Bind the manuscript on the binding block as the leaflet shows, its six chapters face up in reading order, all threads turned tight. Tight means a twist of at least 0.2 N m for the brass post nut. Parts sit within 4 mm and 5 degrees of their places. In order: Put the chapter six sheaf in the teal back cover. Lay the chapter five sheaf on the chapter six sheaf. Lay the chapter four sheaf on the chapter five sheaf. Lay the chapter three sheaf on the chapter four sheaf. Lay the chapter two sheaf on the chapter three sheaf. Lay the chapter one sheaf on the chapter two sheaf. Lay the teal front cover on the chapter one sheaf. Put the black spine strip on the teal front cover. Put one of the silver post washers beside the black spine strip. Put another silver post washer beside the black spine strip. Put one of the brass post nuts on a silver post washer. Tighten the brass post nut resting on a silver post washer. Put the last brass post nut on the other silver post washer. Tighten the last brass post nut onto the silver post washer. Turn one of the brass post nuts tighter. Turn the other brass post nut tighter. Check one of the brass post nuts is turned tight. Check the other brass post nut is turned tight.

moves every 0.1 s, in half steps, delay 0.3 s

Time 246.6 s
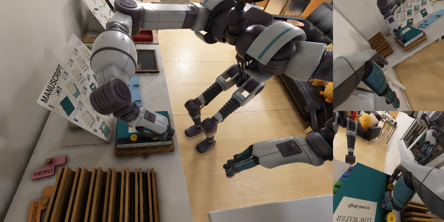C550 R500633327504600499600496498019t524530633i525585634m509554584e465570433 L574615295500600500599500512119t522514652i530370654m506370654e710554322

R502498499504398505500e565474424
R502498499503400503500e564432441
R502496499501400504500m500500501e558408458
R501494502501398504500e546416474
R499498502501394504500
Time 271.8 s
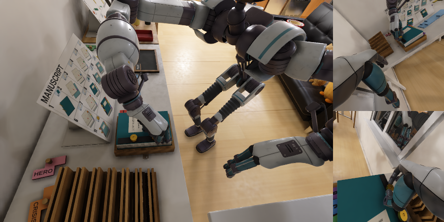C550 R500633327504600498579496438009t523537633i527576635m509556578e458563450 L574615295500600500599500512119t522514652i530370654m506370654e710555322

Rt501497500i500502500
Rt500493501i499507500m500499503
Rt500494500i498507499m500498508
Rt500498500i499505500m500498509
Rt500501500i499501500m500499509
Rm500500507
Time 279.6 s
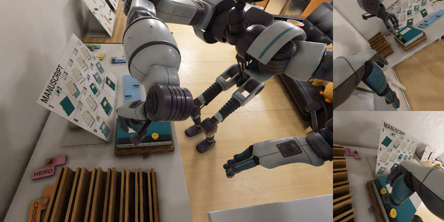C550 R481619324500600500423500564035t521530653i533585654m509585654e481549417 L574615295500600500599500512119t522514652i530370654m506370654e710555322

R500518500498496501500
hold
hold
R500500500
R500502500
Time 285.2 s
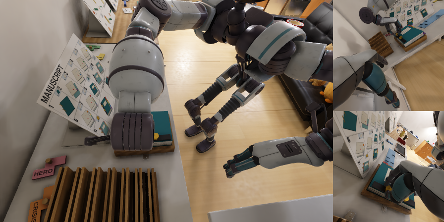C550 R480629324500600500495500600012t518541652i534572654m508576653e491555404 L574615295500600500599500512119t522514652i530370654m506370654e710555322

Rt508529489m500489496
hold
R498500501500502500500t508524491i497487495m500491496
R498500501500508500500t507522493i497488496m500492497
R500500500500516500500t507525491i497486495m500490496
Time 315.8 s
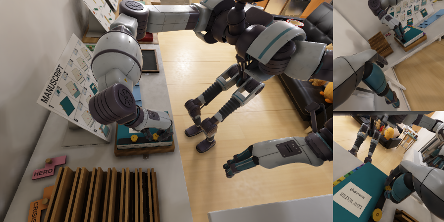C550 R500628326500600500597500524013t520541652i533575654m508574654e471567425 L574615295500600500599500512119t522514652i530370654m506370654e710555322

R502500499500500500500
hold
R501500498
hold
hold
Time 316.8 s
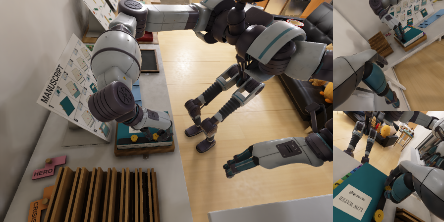C550 R500628326500600500599500515013t519541652i533575654m508574654e470567426 L574616295500600500599500512119t522514652i530370654m506370654e710555322

hold
R501500498500510500500
R501500498500516500500
hold
hold
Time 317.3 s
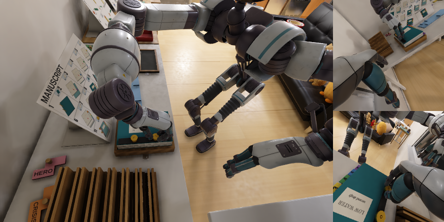C550 R500628326500600500600500508013t519541652i533574654m508574654e468567429 L574615295500600500599500512119t522514652i530370654m506370654e710555322

R503500497500510500500
R503500497500516500500
R502500499498512501500
R502500499498506501500
hold
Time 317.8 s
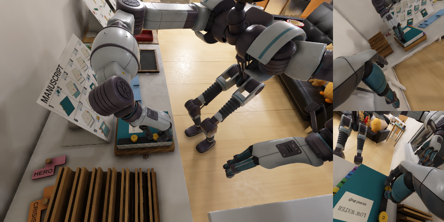C550 R500628327500600500600500500013t519541652i533574654m508574654e467566431 L574615295500600500599500512119t522514652i530370654m506370654e710555322

hold
R503500497500510500500t511530488
R503500497500516500500
R501500498500512500500
hold
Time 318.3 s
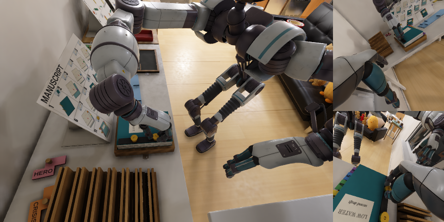C550 R500628327500600500600500496013t519541652i533574654m508574654e466566433 L574615295500600500599500512119t522514652i530370654m506370654e710555322

hold
R503500497498510501500
R503500497498516501500
R502500499500512500500
hold
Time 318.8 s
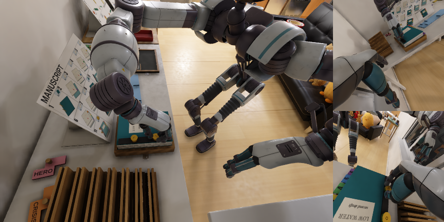C550 R500628327500600500599500487013t520541652i533574654m508573654e465565435 L574615295500600500599500512119t522514652i530370654m506370654e710555322

hold
hold
R501500498498510501500
R503500497498516501500
hold
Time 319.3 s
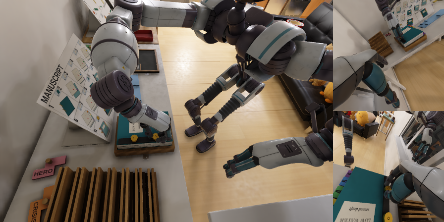C550 R500628327500600500598500483013t520541652i533574654m508573654e464565437 L574615295500600500599500512119t522514652i530370654m506370654e710555322

R501500498500504500500
hold
hold
R501500498500510500500
R501500498500516500500
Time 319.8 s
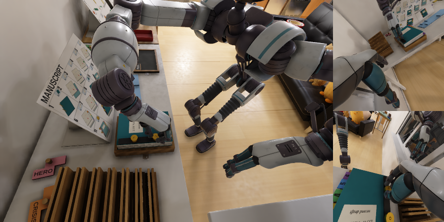C550 R500628327500600500597500476013t520541652i533574654m508573654e463564438 L574615295500600500599500512119t522514652i530370654m506370654e710555322

R501500498499514502500
hold
R501500498500502500500
hold
hold
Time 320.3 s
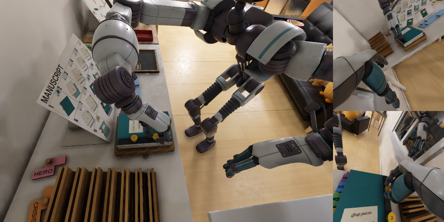C550 R500628327499600500595500469013t520541652i533574654m508574654e462563440 L574615295500600500599500512119t522514652i530370654m506370654e710555322

R501500498500510500500
R501500498500516500500
R501500498498512501500
hold
hold
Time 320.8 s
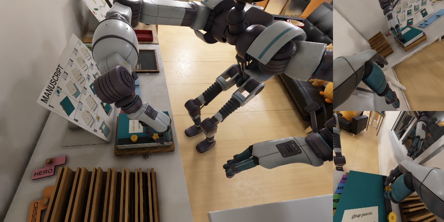C550 R500628327500600500594500466013t520541652i533574654m508574654e462563441 L574615295500600500599500512119t522514652i530370654m506370654e710555322

R501500498500508500500
R501500498500512500500
R501500498500510500500
hold
hold
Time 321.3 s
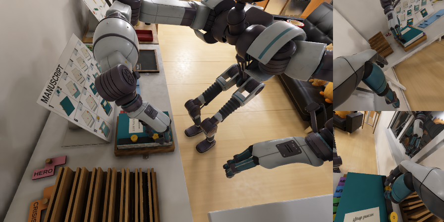C550 R501628327500600500592500460013t520541652i533574654m508574654e462562443 L574615295500600500599500512119t522514652i530370654m506370654e710555322

R501500498501508502500
R501500498501512502500
hold
R501500498498504501500
hold
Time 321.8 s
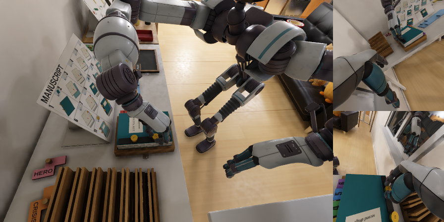C550 R501628327500600500590500455013t520541652i533574654m508574654e461561444 L574615295500600500599500512119t522514652i530370654m506370654e710555322

hold
R501500498500508500500
R501500498500512500500
R501500498500510500500
hold
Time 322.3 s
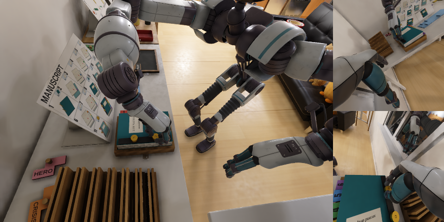C550 R501628327500600500588500453013t520540652i533574654m508574654e461561445 L574615295500600500599500512119t522514652i530370654m506370654e710555322

hold
R501500498500508500500
R501500498500512500500
hold
hold
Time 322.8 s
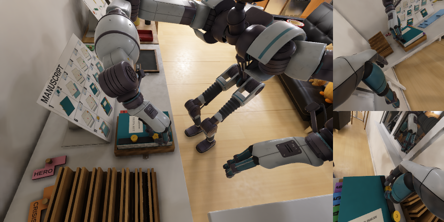C550 R501628327500600500586500449013t520540652i533574653m508574654e461560446 L574615295500600500599500512119t522514652i530370654m506370654e710555322

R501500496499508502500
R501500496499514502500
hold
hold
hold
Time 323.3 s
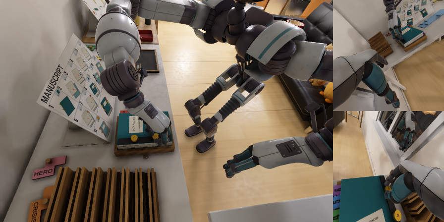C550 R501628327500600500581500442013t519540652i533574654m508574654e460557448 L574615295500600500599500512119t522514652i530370654m506370654e710555322

R501500496500508500500
R501500496500512500500e502480508
R501500496500510500500
hold
hold
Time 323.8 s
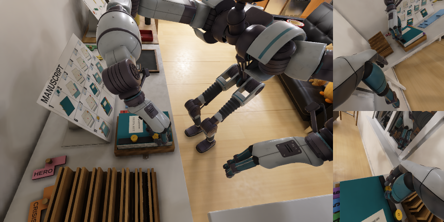C550 R501628327500600500579500439013t519540652i533574653m508574654e460557448 L574615295500600500599500512119t522514652i530370654m506370654e710555322

Rt512531488m500488495
hold
R501500496498508501500
R501500496498512501500
R501500498500510500500
hold
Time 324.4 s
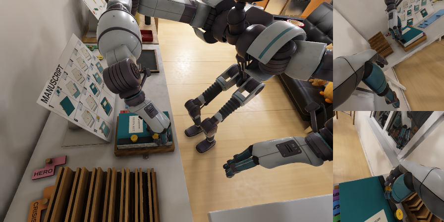C550 R501628327500600500578500437013t519540652i533574653m508574654e461555449 L574615295500600500599500512119t522514652i530370654m506370654e710554322

R501500496
hold
hold
R501500496501508502500
R501500496501512502500
R501500496498510501500
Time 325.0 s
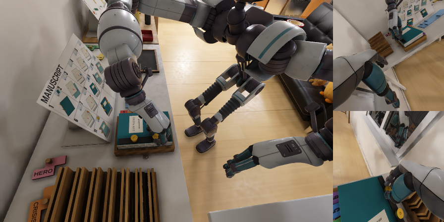C550 R501628327500600500575500433013t519540652i533574653m508574654e460554450 L574615295500600500599500512119t522514652i530370654m506370654e710554322

hold
hold
hold
R499498496500508500500
R499498496500512500500
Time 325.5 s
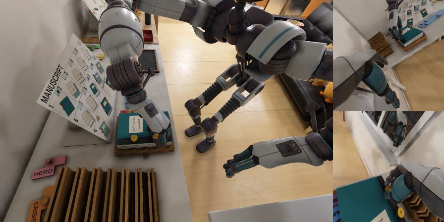C550 R501628327500600500571500430013t519540652i533574653m508574654e461552451 L574615295500600500599500512119t522514652i530370654m506370654e710554322

R501500496501510502500
hold
hold
R499498496500508500500
R499498496500512500500t513531488
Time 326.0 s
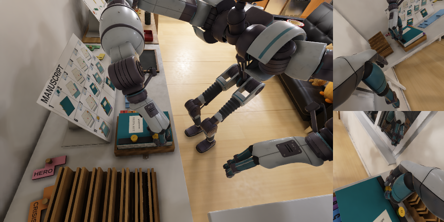C550 R501628327500600500568500426013t519540653i533574653m508574654e461550451 L574615295500600500599500512119t522514652i530370654m506370654e710554322

R499498496498510501500
R499498496498506501500
hold
hold
R499500498500500500500
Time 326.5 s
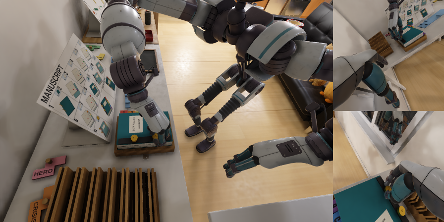C550 R501628327500600500564500423014t519540653i533574653m508574655e461548452 L574615295500600500599500512119t522514652i530370654m506370654e710554322

hold
hold
hold
R500500500500500500500
hold
hold
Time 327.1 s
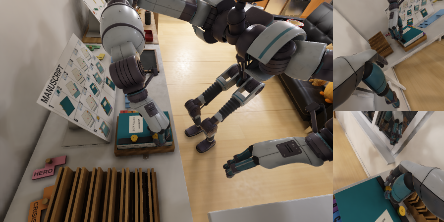C550 R501628327500600500565500424014t520540653i533574653m508575655e461549452 L574615295500600500599500512119t522514652i530370654m506370654e710554322

hold
R500500500500500500500
hold
hold
hold
Rt510525491i498489495m500489495
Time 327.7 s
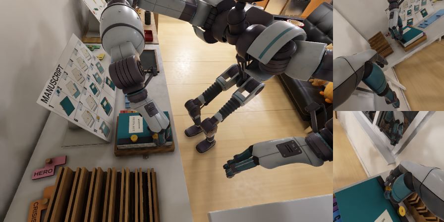C550 R501628327500600500566499425014t520540653i533574653m508575655e461549452 L574615295500600500599500512119t522514652i530370654m506370654e710554322

Rt504510497i499496498m500496498
Rt500499500i500501500m500500501
Rm500501500
Rt501499500i500501500
Rt501500500m500501499
Rt501498500i499502500m500502500
Rt501494500i499507501m500507500
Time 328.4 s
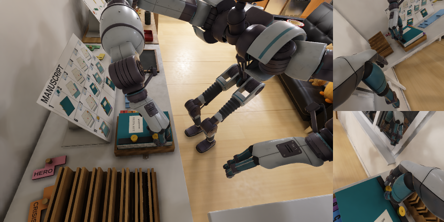C550 R501628327500600499566499425017t519538653i534576654m508576656e461549452 L574615295500600500599500512119t522514652i530370654m506370654e710554322

Rt502491500i500511500m501510499
Rt501494500i500510500m501507499
Rt501498500i501504500m501502500
Ri500499501
hold
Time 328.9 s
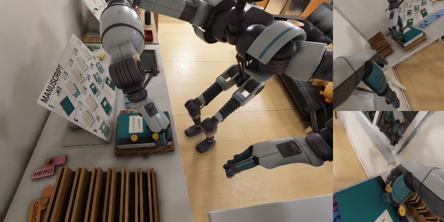C550 R501628327500600500566499425033t521531653i533585654m508585654e461549452 L574615295500600500599500512119t522514652i530370654m506370654e710554322

hold
Ri500499500
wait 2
R501488498500504500500m500501500
R501476496501508502500
R501472496
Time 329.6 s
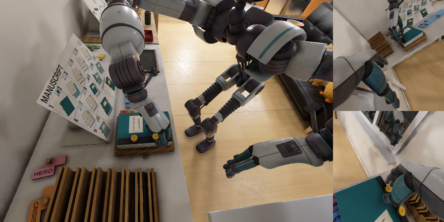C550 R501628327500600500566499425034t522531653i533585655m509585655e461549452 L574615295500600500599500512119t522514652i530370654m506370654e710554322

R499478498500498500500
R498490501500480500500
R498498501500460500500
R499502498502436499500
R499502498502416499500
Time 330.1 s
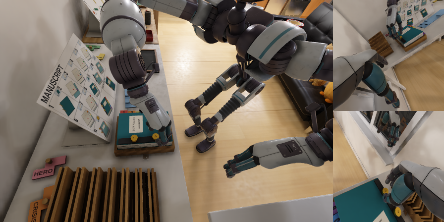C550 R501623327500600500565500424035t522531653i533585655m509586655e462545453 L574615295500600500599500512119t522514652i530370654m506370654e710554322

R501502498504408499500
R501502498504406501500
R502500499502404501500
R502500499504404501500
R502500499505406503500
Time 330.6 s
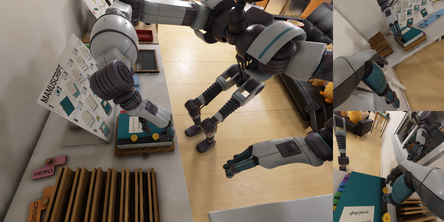C550 R500623327500600499598500483035t522531653i533585655m509586655e463561440 L574615295500600500599500512119t522514652i530370654m506370654e710554322

R503500497503406503500
R501500498503406503500
R502498499503408503500e557470439
R502498499503420503500e552442457
R500496500503436503500e547434467
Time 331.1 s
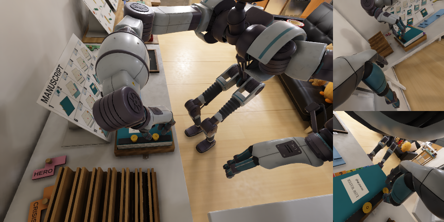C550 R501623326501600499570500572035t522531653i533585655m509586655e480566413 L574616295500600500599500512119t522514652i530370654m506370654e710554322

R494500500503458503500e532454482
R487498498501474504500e521468492
R479500498501480502500e515476494
R474498495501476502500e515480494
R469498495501472502500e517478493
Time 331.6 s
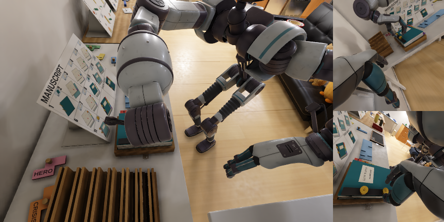C550 R500623326500600500527499596035t522531653i533585655m509586655e488555407 L574616295500600500599500512119t522514652i530370654m506370654e710554322

R469500495501468502500e515480494
R465500494501464502500e508486500
R463500494500462500500
R461500495500464500500
R463500494499466502500e490500509
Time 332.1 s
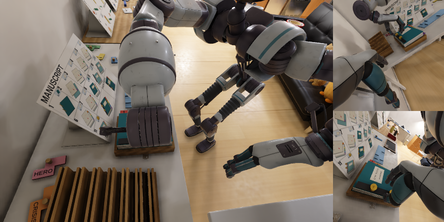C550 R492623325500600501502499600035t522531653i533585655m509586655e492550405 L574616295500600500599500512119t522514652i530370654m506370654e710555322

R469502495499470502500e488506508
R474504497501476502500e488510508
R480506497500482500500e487514506
R485506498498486501500e487510506
hold
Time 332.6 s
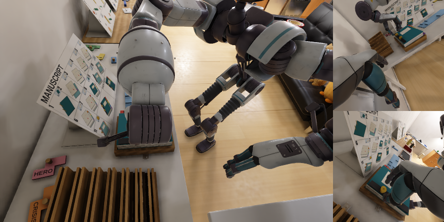C550 R483623324500600501471499596035t522531653i533585655m509586655e491549406 L574616295500600500599500512119t522514652i530370654m506370654e710554322

R498502501
hold
hold
R501502498502498501500
R503502497505498503500e517492487
R506502498507498502500e520490484
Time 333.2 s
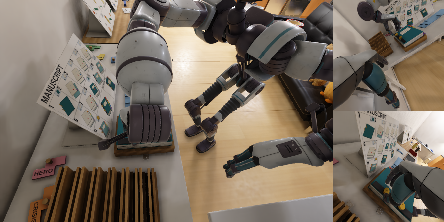C550 R480624323500600500463500593035t522531653i533585655m509586655e489551408 L574615295500600500599500512119t522514652i530370654m506370654e710554322

R506500498507498504500e524486482
R504502499507498502500
R502506499505498503500e515496487
R502512499
R502516499502500501500
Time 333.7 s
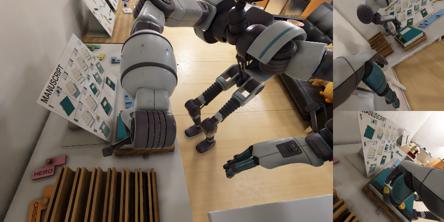C550 R481624323497600505461494592035t522531653i533585655m509586655e493550404 L574615295500600500599500512119t522514652i530370654m506370654e710554322

R500516500
R500516500500500500500
hold
hold
R500500500
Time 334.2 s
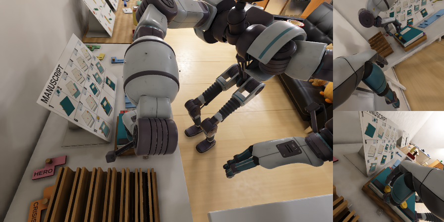C550 R481628323496600508461491592035t522531653i533585655m509586655e495551402 L574616295500600500599500512119t522514652i530370654m506370654e710554322

hold
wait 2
Rt500502501i500496500m500496500
Rt500504501i500495500m500495500
Rt500504500i500494500m500495500
Rt500505500i500494500m500495500
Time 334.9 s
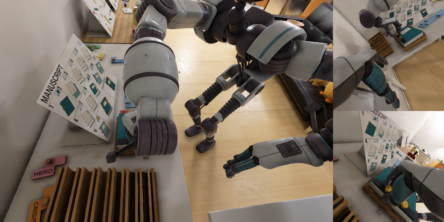C550 R481629323496600508461492592035t522531653i533585655m509586655e495551402 L574615295500600500599500512119t522514652i530370654m506370654e710554322

Rt500505500i500494500m500495500
Ri500499500m500495500
Rt500505500m500494500
Rt500501499i500497499m500499499
Rt501512496i499490497m499494497
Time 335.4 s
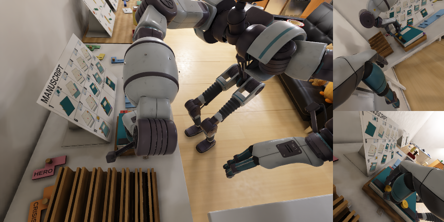C550 R481629323496600508461492592020t522537654i534578655m509578655e495551402 L574615295500600500599500512119t522514652i530370654m506370654e710554322

Rt502522493i498485496m499489495
Rt503532488i497482494m499484493
hold
Ri497482494
hold
hold
